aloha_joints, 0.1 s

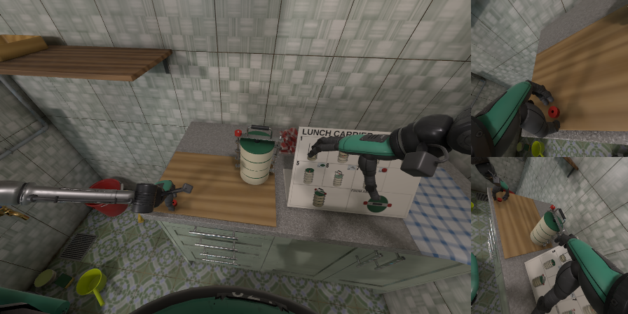R joints 140 80 -140 133 -90 47 -172, 376 -198 1182, 0 0 -100, 73 68 0, 96, tips 15 -33 109, 21 126 110, 3 127 111, -13 127 108, -30 122 87. L joints 77 70 -121 120 17 -59 109, 379 292 937, 0 -2 -100, -92 -40 1, 41, tips 15 -18 125, 23 -75 126, 6 -75 125, -10 -40 66, -21 -39 60. Torso joints 445. Base. Head 8 45. Camera 81 11 1507, 70 10 -71, 14 -99 0
[1.342, 1.225, -2.120, 2.102, 0.288, -1.036, 1.896, 0.43, 0.015, -0.018, 0.125, 0.023, -0.075, 0.126, 0.006, -0.075, 0.125, -0.010, -0.040, 0.066, -0.021, -0.039, 0.060, 2.441, 1.400, -2.450, 2.316, -1.573, 0.829, -3.004, 1.00, 0.015, -0.033, 0.109, 0.021, 0.126, 0.110, 0.003, 0.127, 0.111, -0.013, 0.127, 0.108, -0.030, 0.122, 0.087, 0.445, 0.000, 0.000, 0.000, 0.142, 0.784]

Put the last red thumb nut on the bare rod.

[1.329, 1.215, -2.120, 2.088, 0.277, -1.030, 1.908, 0.42, 0.015, -0.019, 0.125, 0.023, -0.075, 0.126, 0.006, -0.074, 0.125, -0.010, -0.041, 0.066, -0.021, -0.039, 0.059, 2.441, 1.399, -2.450, 2.315, -1.572, 0.829, -3.004, 1.00, 0.015, -0.033, 0.110, 0.021, 0.127, 0.110, 0.004, 0.127, 0.111, -0.013, 0.127, 0.108, -0.030, 0.123, 0.087, 0.445, 0.000, 0.000, 0.000, 0.143, 0.784]
